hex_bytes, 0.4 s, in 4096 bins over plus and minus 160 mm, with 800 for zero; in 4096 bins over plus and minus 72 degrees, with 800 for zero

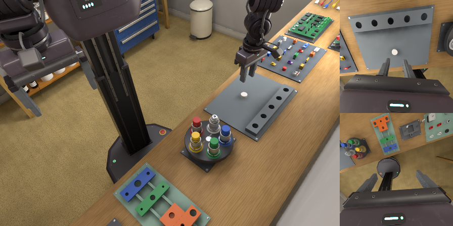R -249 323 338, 0 100 0, -83 0 -55, 110. L 229 608 671, 0 100 -1, -82 0 -58, 36. Base. Camera 1581, -8 76 64, 99 10 0

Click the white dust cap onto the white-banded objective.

8048008028008008000007D67ADAEE800800800AD3800800800
